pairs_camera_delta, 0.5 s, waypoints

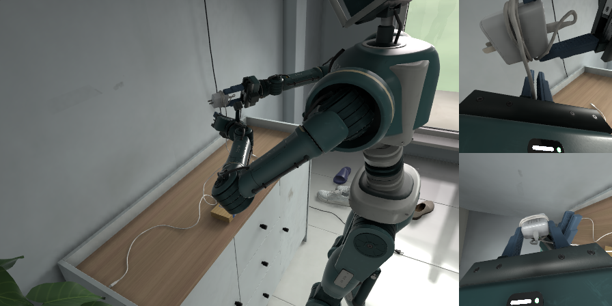R -12 -197 1172, -89 29 -36, -10 63 77, 50. L -42 -139 1219, -42 -44 79, 83 17 53, 8. Base. Camera 809, -8 -86 -50

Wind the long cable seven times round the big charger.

R: position x=+0 y=-1 z=+0 rotation rx=-57.6 ry=+18.5 rz=-23.2 grip=-10 | L: position x=+0 y=+0 z=+0 rotation rx=+1.0 ry=+1.0 rz=-1.9 grip=+1
